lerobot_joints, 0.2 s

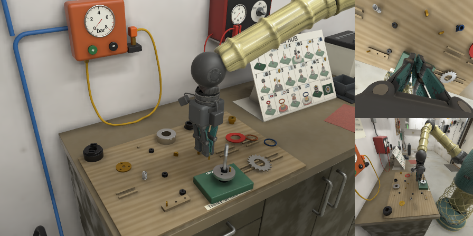R joints 138 37 39 115 -61 -62 67, 659 -190 118, 0 0 -100, -24 -97 0, 4. Torso joints 591. Camera 251 449 654, 53 -68 -51, -78 -62 1
{"j1.pos": 138.1, "j2.pos": 37.3, "j3.pos": 38.9, "j4.pos": 115.3, "j5.pos": -60.6, "j6.pos": -62.3, "j7.pos": 67.3, "grip.pos": 3, "t1.pos": 590.8}

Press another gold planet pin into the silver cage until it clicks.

{"j1.pos": 138.5, "j2.pos": 39.1, "j3.pos": 39.0, "j4.pos": 116.9, "j5.pos": -61.6, "j6.pos": -63.1, "j7.pos": 60.4, "grip.pos": 0, "t1.pos": 590.8}
